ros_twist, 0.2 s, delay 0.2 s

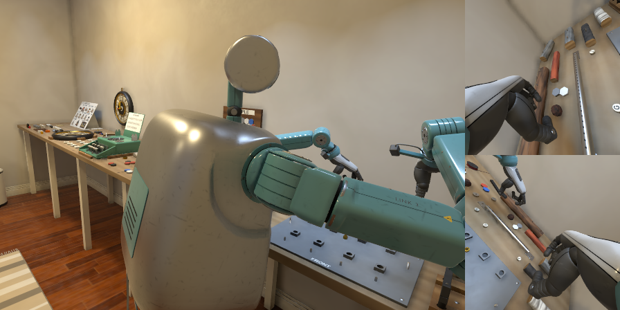R 582 -221 189, 4 2 -100, 88 48 4, 23, tips 17 21 106, 16 73 107, 6 44 74. L 677 87 101, 4 0 -100, -83 55 -3, 23, tips 17 -21 106, 16 -73 108, 6 -44 74. Base. Camera -192 -599 446, 46 86 -22, 89 -46 5

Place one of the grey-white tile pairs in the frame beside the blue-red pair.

right_twist: {linear: {x: 0.000, y: 0.000, z: 0.000}, angular: {x: 0.00, y: 0.00, z: 0.00}}
right_gripper: {position: 0.023}
right_thumb: {thumb_x: 0.000, thumb_y: 0.000, thumb_z: 0.000}
right_index: {index_x: 0.000, index_y: 0.000, index_z: 0.000}
right_middle: {middle_x: 0.000, middle_y: 0.000, middle_z: 0.000}
left_twist: {linear: {x: 0.056, y: -0.113, z: -0.137}, angular: {x: -0.03, y: -0.01, z: -0.35}}
left_gripper: {position: 0.022}
left_thumb: {thumb_x: 0.000, thumb_y: 0.000, thumb_z: 0.000}
left_index: {index_x: 0.000, index_y: 0.000, index_z: 0.000}
left_middle: {middle_x: 0.000, middle_y: 0.000, middle_z: 0.000}
cmd_vel: {linear: {x: 0.000, y: 0.000}, angular: {z: 0.00}}
